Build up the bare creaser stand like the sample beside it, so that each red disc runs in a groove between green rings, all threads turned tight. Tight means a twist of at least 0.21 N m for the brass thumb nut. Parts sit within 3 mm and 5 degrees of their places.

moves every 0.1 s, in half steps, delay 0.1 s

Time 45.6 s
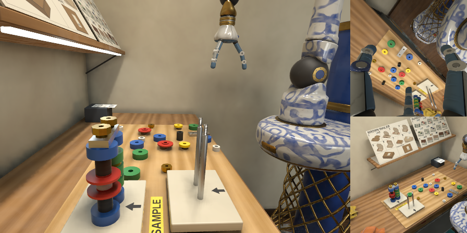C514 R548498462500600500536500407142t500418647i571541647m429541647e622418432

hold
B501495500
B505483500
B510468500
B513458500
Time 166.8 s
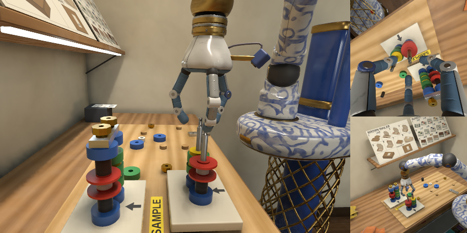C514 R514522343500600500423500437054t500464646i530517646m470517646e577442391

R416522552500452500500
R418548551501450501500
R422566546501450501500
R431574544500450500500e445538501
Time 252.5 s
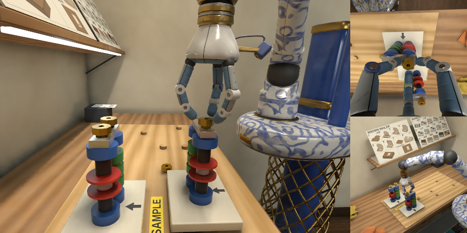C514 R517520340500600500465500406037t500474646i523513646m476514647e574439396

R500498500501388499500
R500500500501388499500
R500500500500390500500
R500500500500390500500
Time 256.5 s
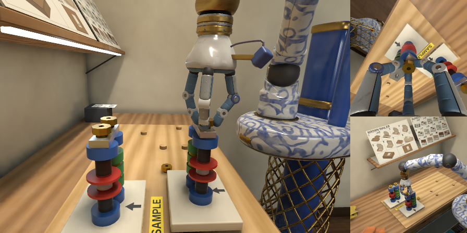C514 R517524341500600500401500484023t500481646i517510646m483509646e579442390

R500500497500612500500e520516477
R500500497500610500500
R500498497499612501500
R500498497499614501500
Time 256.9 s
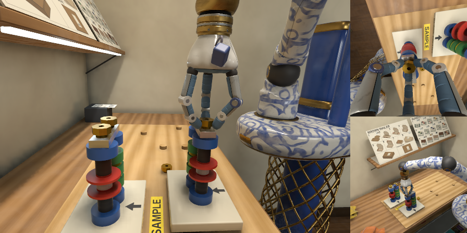C514 R517524341500600500421500561023t500481646i517510646m483510646e582445385

R500500497500612500500
R499500499500610500500e516520479
R500500500499612501500
R500500500499610501500
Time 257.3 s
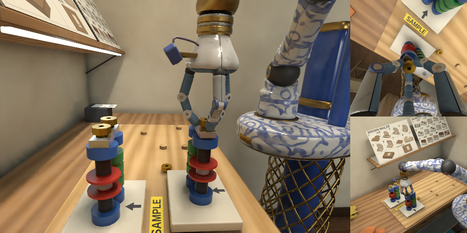C514 R517524340500600500492500600023t500481646i518510646m483510646e585448382

R500500500500604500500
R500500500500568500500i486492492
R500500500
R500498500500504500500
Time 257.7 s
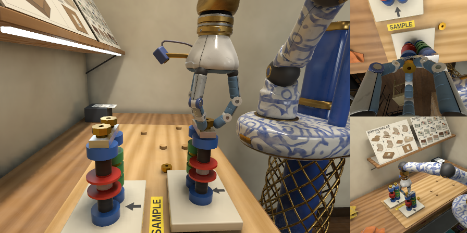C514 R517524340500600500557500582023t500481646i518510647m484510646e588451378

hold
Rt500507497i489494495m508495496
R500496500t500502499i496498499m503498499
R500494500t500499500i501500500m499500500
R500488500t500499500i501500500m499501500
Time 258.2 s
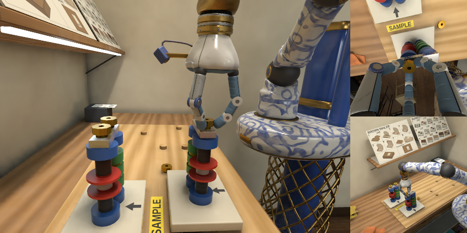C514 R517524340500600500558500581024t500480646i519510647m484510646e588451378

R500482500500492500500t500498500i501501500m498501500
R499484501500454500500t500498500i501501500e496492507
R500490500500414500500t500496500i503502499m497502500e493488513
R500496500500394500500t500496500m496502500e489484517
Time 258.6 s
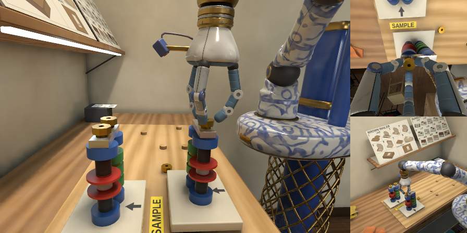C514 R517521340500600500538500592029t500478646i521511647m482511646e587450379

R501498501501390499500i502502500m496502500
R500500500501390499500t500498500
R500500500500388500500m498501500
R499498501500390500500
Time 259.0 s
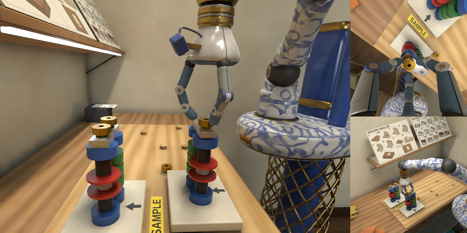C514 R517521340500600500459500591036t500474646i523513647m478513646e584447383

R500498503500390500500
R500500500500388500500e487488516
R500500500500388500500
R500500500501390499500
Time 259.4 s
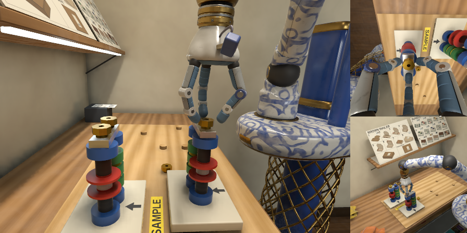C514 R517521340499600500405500532037t500474646i523513647m477514646e581443388

R499498501501390499500
R500498500500390500500
R501500499500388500500
R500500500501390499500e486494511
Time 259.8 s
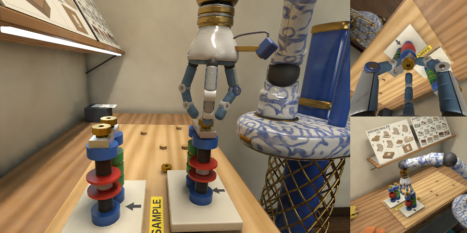C514 R517521340499600500412500453037t500474646i523513647m477514646e578441392

R499500501501388499500
R500500500500388500500
R500498500500390500500
R500498500501390499500
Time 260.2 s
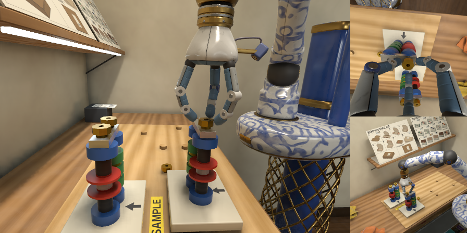C514 R517521340500600500475500403037t500474646i523513647m477514646e574439395

R500500500501388499500e489498511
R501500501500390500500
R501500501500390500500
R499500501500388500500
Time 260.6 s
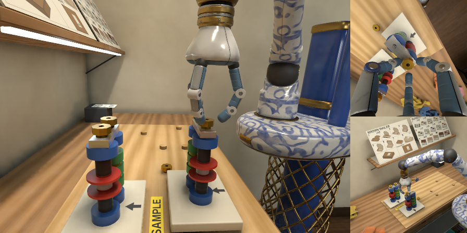C514 R517521340500600500553500415037t500474646i523513647m477514646e571438397

R500500500500388500500
R500498500500388500500
R500498500500388500500
R500498500500388500500e489502508
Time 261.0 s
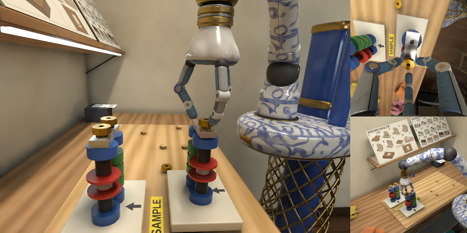C514 R517520340500600500598500481037t500474646i523513647m477514646e567438401

R500500500500388500500
R500502500500388500500
R499506501500396500500t500502501i498499500m501499501
R501512501500436500500t500501500i496498499m502498499
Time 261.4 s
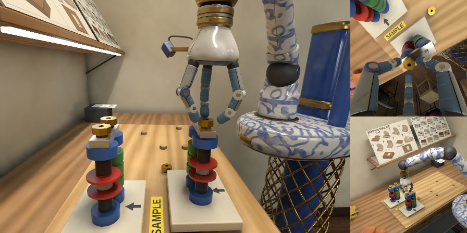C514 R517521340500600500581500559037t500474646i523513647m477514646e564438403

R503518500500476500500t500505498i492495497m507495497
R500514500t500504500i496498500m504498500
Rt500509501i497499501m507496501
R500500500500500500500t500499501i499500500m499501501
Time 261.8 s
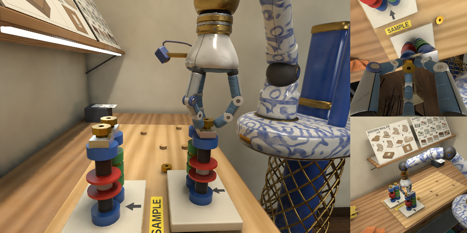C514 R517524340500600500568500574027t500478646i519511646m481511646e562439404

Rt500501498i495497497m503498498
Rt500504496i490494495m507496495
R500500500500508500500t500504498i493496497m505497497
R501500499500546500500t500502499i496498498m503499498
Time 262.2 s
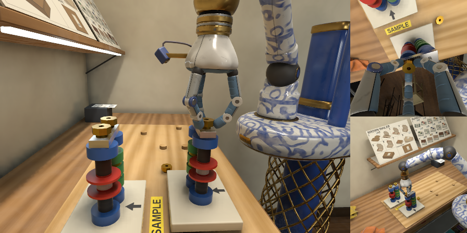C514 R517524340500600500568500573025t500479645i518510645m483510645e562439404

R501498499500586500500t500502499i494497497m504498498
R500498500500608500500t500504498i492497496m505497497
R500500500500612500500t500505498i490497496m506495497
R501500499500610500500t500506497i489497495m507495496
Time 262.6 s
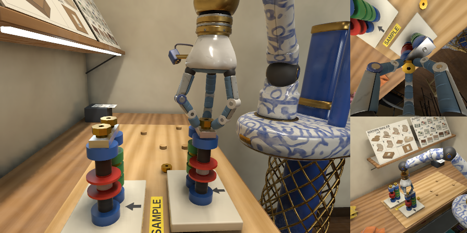C514 R517524340500600500598500520025t500479645i518509645m483510645e564439402

R501498499500612500500i488497495m507494496
R501498499500612500500
R501498499500612500500e521500482
R500498500499612501500
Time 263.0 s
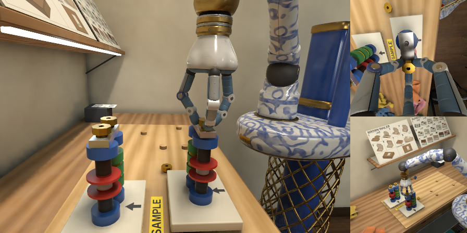C514 R517524340500600500581500442024t500479645i518508645m483509644e567439400

R501498499499612501500
R500498500500612500500
R499498499500610500500
R500498500500612500500
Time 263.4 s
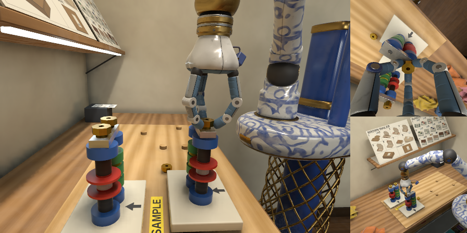C514 R517524340500600500513500401024t500479645i517508645m482509644e571439397

R500498500500614500500e520508480
R500498500500614500500
R500498500499612501500i490498496m509495496
R500498500499610501500
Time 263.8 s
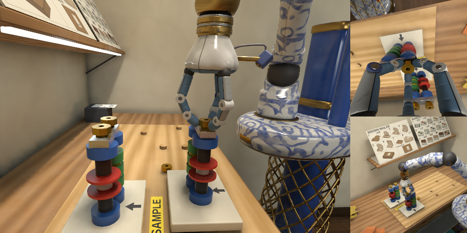C514 R517524340500600500436500424024t500479645i516508645m482509645e575441393

R500498500500612500500t500506498
R500500500500612500500e520512480
R501500501500610500500
R501498501499612501500
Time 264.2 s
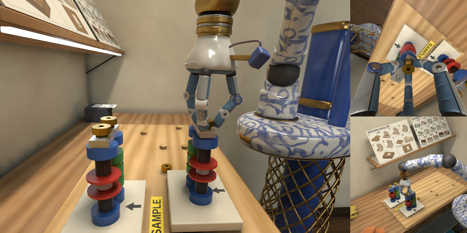C514 R517524340500600500400500495023t500480645i516509645m482510645e578442389

R501500501499612501500i490498495
R501500501500612500500t500504498m510493495
R501498501500610500500i489497495e517518477
R501500501500610500500
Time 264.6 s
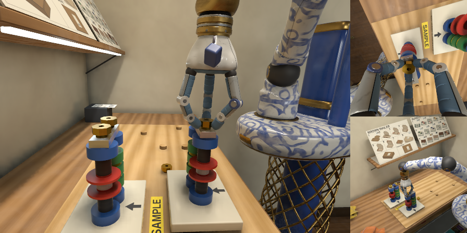C514 R516524340500600500428500569024t500480644i517510645m482511645e582445386

R503500500499612501500
R503498500499612501500m509493496
R503498500500612500500i488498495
R503500500500612500500e514522477
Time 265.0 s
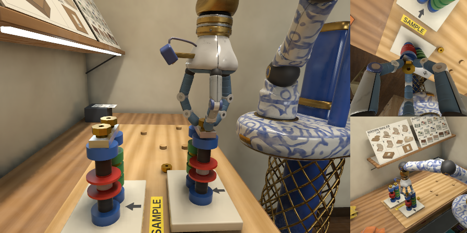C514 R516524340500600500502500600024t500480644i517509645m483510645e585448382

R501500499500604500500
R503500497500566500500t500504499m509493495
R503500497500524500500
hold
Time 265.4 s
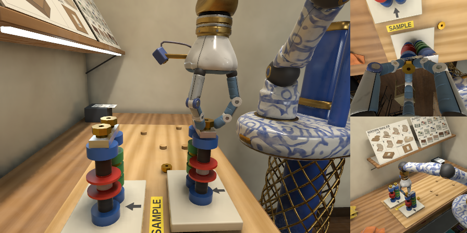C514 R516524341500600500558500581024t500480645i517510645m483510645e588452378

hold
R503498497t500503499i491498496m507495497
R503494497t500501500i497499499m502498499
R503488497t500499500i501500500m499500500
R503482500500492500500t500499500i500501500m499500500
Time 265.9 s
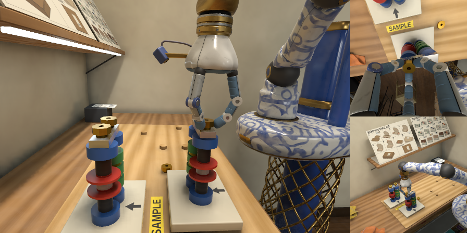C514 R516524340500600500559500581025t500479645i519510646m483510645e588452378

R501484501500454500500t500498500i500501499m498501500
R500490500500410500500t500497500i500501499m497502500
R499496501500390500500t500498500e486482517
R500498500501388499500t500497501i503502501m497502501
